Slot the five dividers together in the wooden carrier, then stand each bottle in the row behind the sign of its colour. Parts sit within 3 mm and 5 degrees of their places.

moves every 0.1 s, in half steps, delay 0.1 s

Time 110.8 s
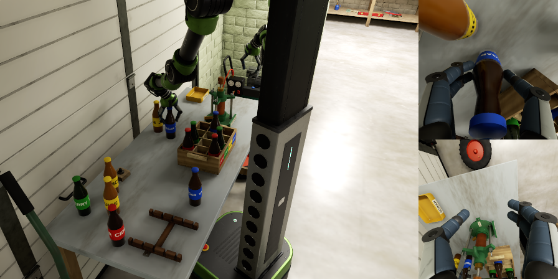C534 R570701736500600500588500453068t500457645i512542647m488542647e581645641 L457735638500600501597500526050t500535646i512469647m488467647e479636569

Lt500488498i500507499m500508499
Lt500478493i500514496m500516496
L501490497t500471490i500520494m500521494
L501476497i500520494
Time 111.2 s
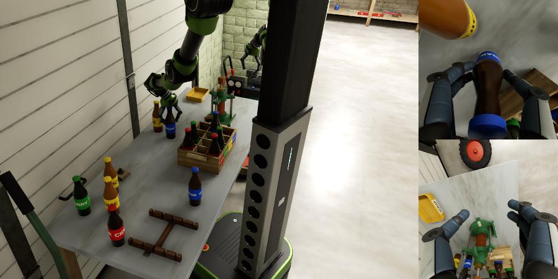C534 R570701736500600500588500453068t500457645i512542647m488542647e581645641 L457736638500600501597500526046t500532645i512470646m488468646e479636569

L503448497500498500500i500522494m500523494
L507418497500496500500
L524396491501490502500
L546380487500486500500
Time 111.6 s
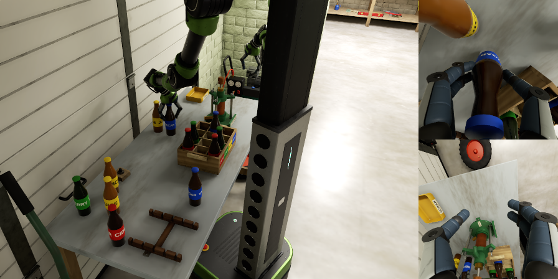C534 R570701736500600500588500453068t500457645i512542647m488542647e581645641 L458726638500600500596500528046t500532645i512470646m488468646e483641563

L578384481500482500500
L607396477500480500500
L631424473500478500500
L645452472500476500500
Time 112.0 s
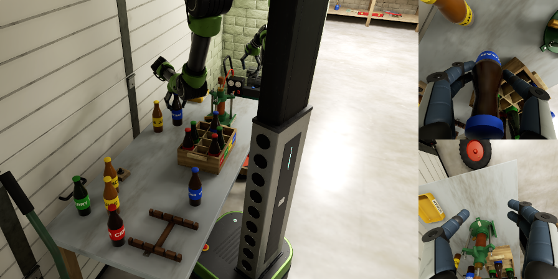C534 R570701736500600500588500453068t500457645i512542647m488542647e581645641 L472710635499600500593500538046t500532645i512470646m488468646e493647550

L649476470500478500500
L643492470500480500500
L619500475502484499500
L590504479
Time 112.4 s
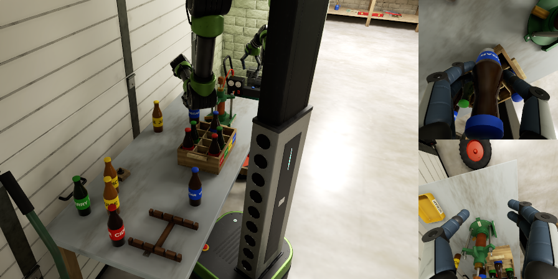C534 R570701736500600500588500453068t500457645i512542647m488542647e581645641 L494708631499600500588501548046t500532645i512470646m488468646e502650539

L557502487501494497500
hold
hold
hold
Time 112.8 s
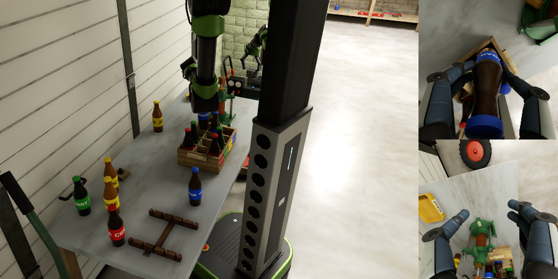C534 R570701736500600500588500453068t500457645i512542647m488542647e581645641 L501709629500600500586500550046t500532645i512470646m488468646e503651536

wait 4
L500496496
hold
hold
L499506498498500501500
L500520500
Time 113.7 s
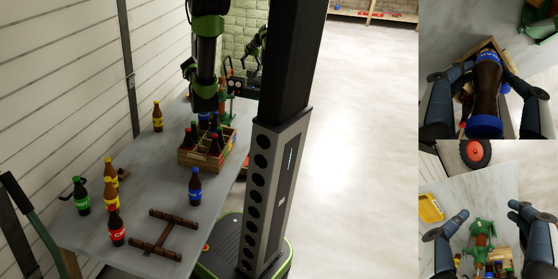C534 R570701736500600500588500453068t500457645i512542647m488542647e581645641 L501709629500600500587500550046t500532645i512470646m488468646e503651535

L500550500496498501500
L500578500
L500602500
L499608498
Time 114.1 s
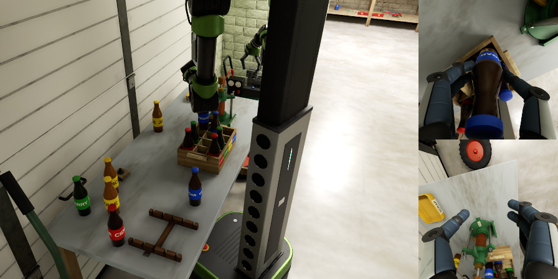C534 R570701736500600500588500453068t500457645i512542647m488542647e581645641 L501717630499600498586502551046t500532645i512470646m488468646e503650538

L500594496
L500568496
L500538496503500501500
hold
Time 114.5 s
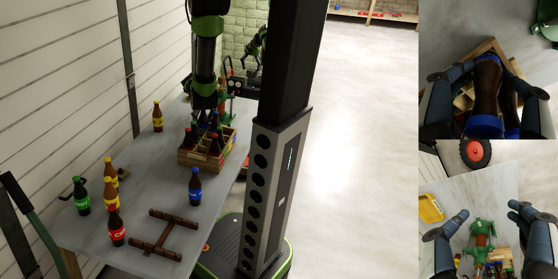C534 R570701736500600500588500453068t500457645i512542647m488542647e581645641 L501732630499600498586502551046t500532645i512470646m488468646e502650541

hold
L501498497
hold
hold
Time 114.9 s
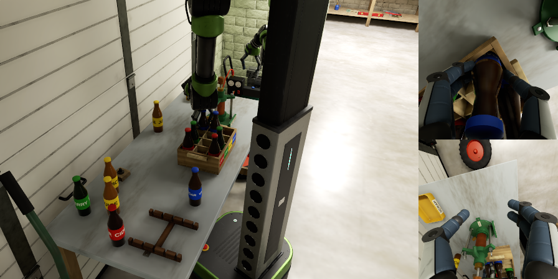C534 R570701736500600500588500453068t500457645i512542647m488542647e581645641 L501733630499600499586502551046t500532645i512470646m488468646e502650541

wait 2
L499500498500502500500t500486497i500511498m500512498
Lt500500501i500501500m500501500
Lt500502500i500499500m500499500
L499498496500502500500t500502500i500497500m500497500
L499488498
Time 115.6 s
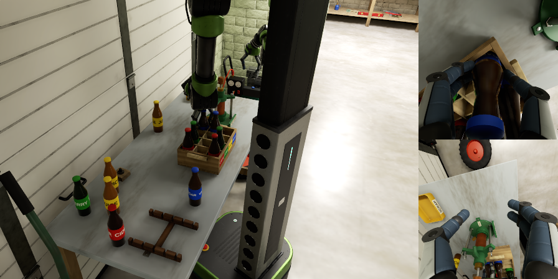C534 R570701736500600500588500453068t500457645i512542647m488542647e581645641 L501733630499600499587502550050t500534645i512468647m488466647e502650541

L501474497
L501452497
L501430497
L496410501500498500500i500499500
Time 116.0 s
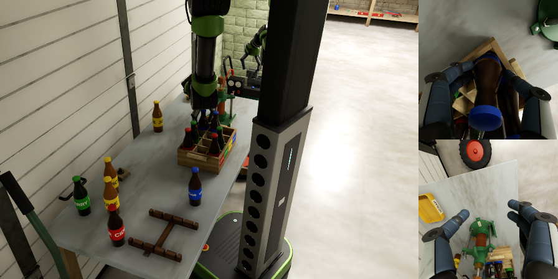C534 R570701736500600500588500453068t500457645i512542647m488542647e581645641 L501729630499600499587502550052t500535645i512467647m488465647e503650539

L488400509500496500500t500501500
L475406524500484500500
L460420543500472500500i500499500
L433440561500454500500
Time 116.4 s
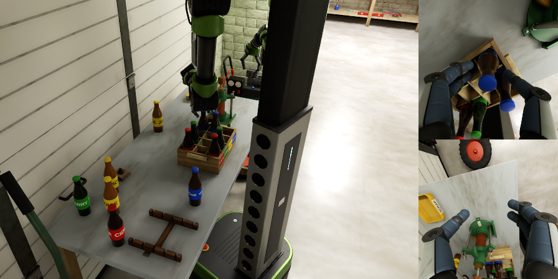C534 R570701736500600500588500453068t500457645i512542647m488542647e581645641 L499715632499600499585501553053t500536645i512466647m488465647e502650540

L406458574500438500500
L379474575502420499500
L358484572502408499500
L344490562503400501500
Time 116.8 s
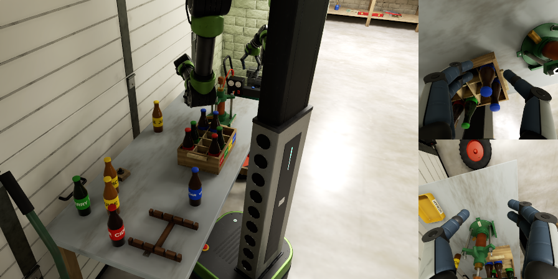C534 R570701736500600500588500453068t500457645i512542647m488542647e581645641 L485708643500600498563501578053t500536645i512465647m488465647e498648548

L339494554503398501500
L338496541503400501500
L342498529503408503500
L358502514503424503500
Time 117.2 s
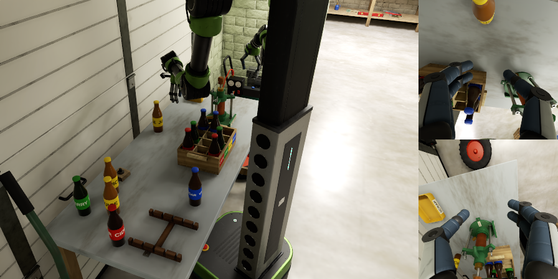C534 R570701736500600500588500453068t500457645i512542647m488542647e581645641 L460708652501600499514501599053t500536645i512465647m488465647e491645557

L377504501501440504500
L405508493501456502500
L430510490501470502500
L459510492501482502500
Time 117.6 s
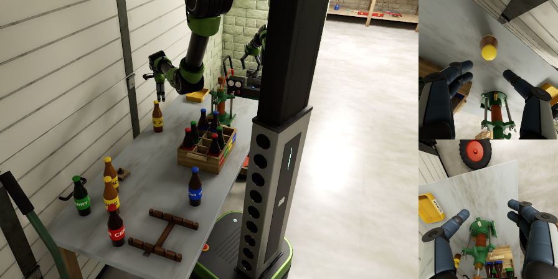C534 R570701736500600500588500453068t500457645i512542647m488542647e581645641 L442709653501600500481501598053t500536645i512465647m488465647e486642561

hold
hold
hold
hold
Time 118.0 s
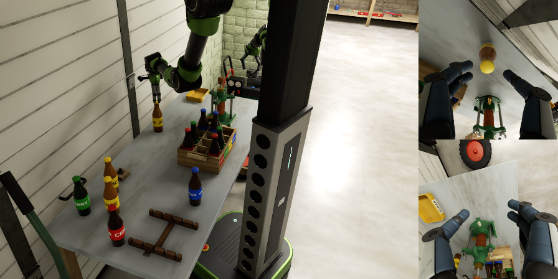C534 R570701736500600500588500453068t500457645i512542647m488542647e581645641 L438710653500600500476500597053t500536645i512465647m488465647e485642561

L500546494t500502501i500498500m500499500
L500592494
L500634494t500502500
L499642496m500499500
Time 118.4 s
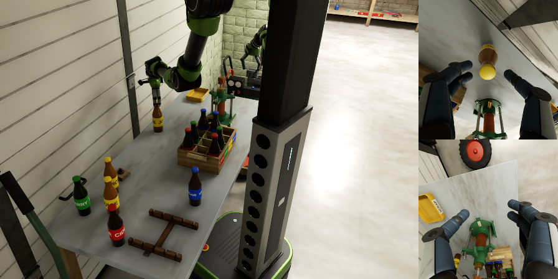C534 R570701736500600500588500453068t500457645i512542647m488542647e581645641 L438720653500600500476500597056t500538646i512464647m488464647e483640564

L500610496
L500568496
L502530493
hold
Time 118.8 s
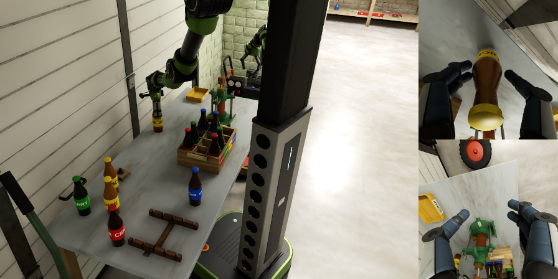C534 R570701736500600500588500453068t500457645i512542647m488542647e581645641 L437735653500600500476500597057t500538645i512464647m488464647e479636570

hold
hold
hold
hold
hold
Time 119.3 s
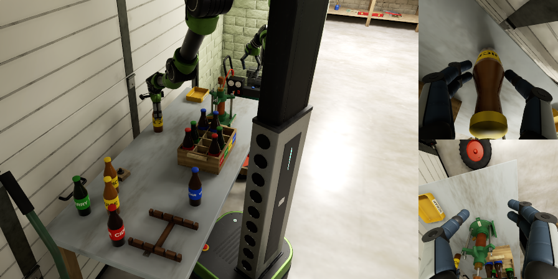C534 R570701736500600500588500453068t500457645i512542647m488542647e581645641 L438735652500600500476500597057t500538645i512464647m488464647e479635571

hold
L501498497t500495500i500505500m500505500
L501500497
Lt500495500i500505500m500505500
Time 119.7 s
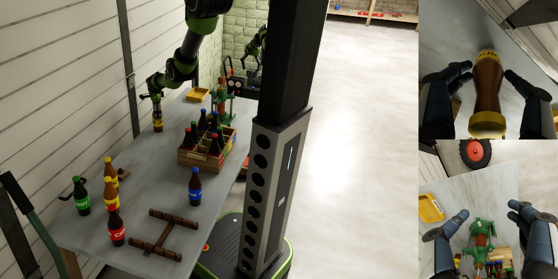C534 R570701736500600500588500453068t500457645i512542647m488542647e581645641 L438735653500600500476500597051t500535645i512467647m488467647e479635571

Lt500499500i500505500m500505500
Li500501500m500501500
Lt500489498i500508498m500508498
Lt500479494i500515496m500516496
Lt500472491i500521494m500522494
L501488497
L500474496i500522494m500522494
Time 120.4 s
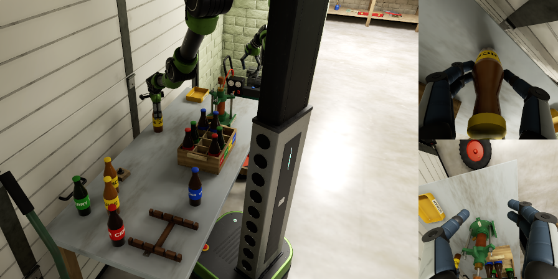C534 R570701736500600500588500453068t500457645i512542647m488542647e581645641 L438736653500600500476500597046t500532645i512469646m488468646e479635571

L500444496502506499500
L502412495503514501500
L513380484501528502500
L527362471500540500500
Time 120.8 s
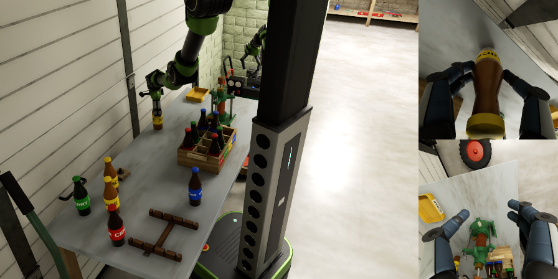C534 R570701736500600500588500453068t500457645i512542647m488542647e581645641 L438728653500600500480500598046t500532645i512469646m488469646e483640564

L549360448500552500500
L570370429500560500500
L589390413500566500500
L603406404499572498500
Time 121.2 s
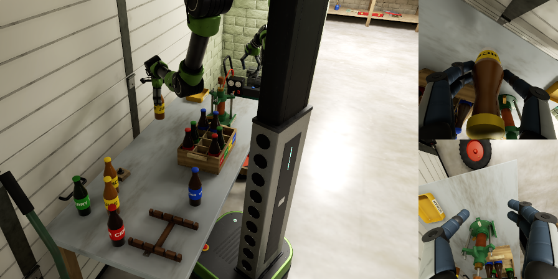C534 R570701736500600500588500453068t500457645i512542647m488542647e581645641 L445708645499600500506500600046t500532645i512469646m488469646e490646551

L615424402499576498500
L623438401497580499500
L633454404498582501500
L639468408498582501500
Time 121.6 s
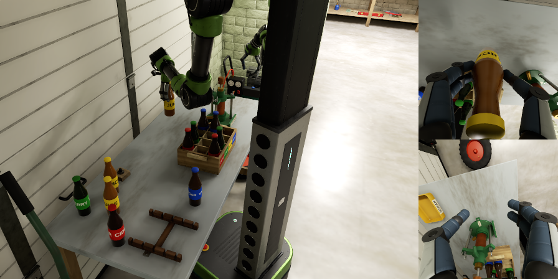C534 R570701736500600500588500453068t500457645i512542647m488542647e581645641 L462696630499600500544500590046t500532645i512469646m488469646e499650538

L644482412499582498500
L647494418499582498500
L651508425499580498500
L653518430499578498500
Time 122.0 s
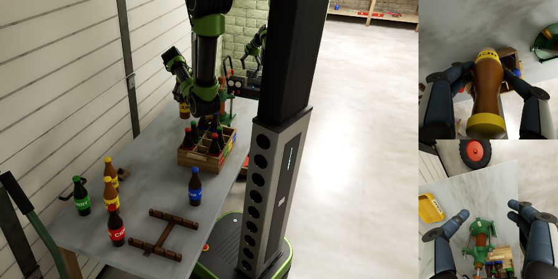C534 R570701736500600500588500453068t500457645i512542647m488542647e581645641 L484693617498600500578501563046t500532645i512469646m488469646e505651526

L656528438499574498500
L654534443499570498500
L649546449497564499500
L641554454499558498500
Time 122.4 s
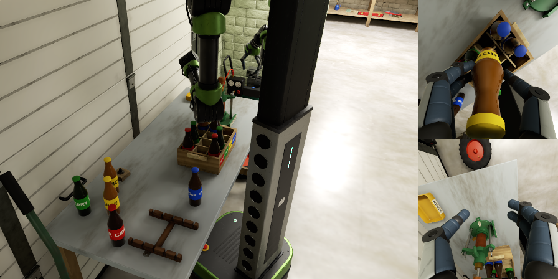C534 R570701736500600500588500453068t500457645i512542647m488542647e581645641 L507698608498600501596501528046t500532645i512469646m488469646e507651517

L615560464499546498500
L584558473499534498500
L549544484499522498500
hold
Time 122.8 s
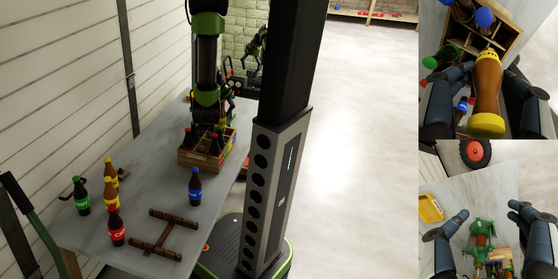C534 R570701736500600500588500453068t500457645i512542647m488542647e581645641 L524707603498600500600502504046t500532645i512469646m488469646e505651515

hold
hold
hold
hold
